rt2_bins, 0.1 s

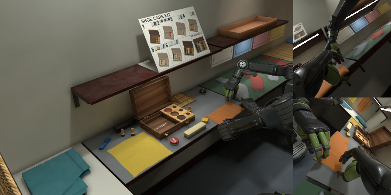R 529 -166 43, 0 3 -100, 0 100 3, 30, tips 15 24 124, 24 69 125, 6 69 125, -10 41 66, -21 39 60. L 430 -164 18, 64 -30 -70, -64 30 -71, 52, tips 15 -13 124, 24 -80 125, 6 -80 125, -10 -41 66, -22 -39 60. Base. Camera -309 1176 913, 69 -54 -48, -64 -77 -6

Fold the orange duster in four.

0 128 128 126 128 128 128 175 128 128 128 128 128 128 128 128 128 128 128 128 128 128 128 131 127 127 128 128 128 116 128 128 128 128 128 128 128 128 128 128 128 128 128 128 128 128 128 128
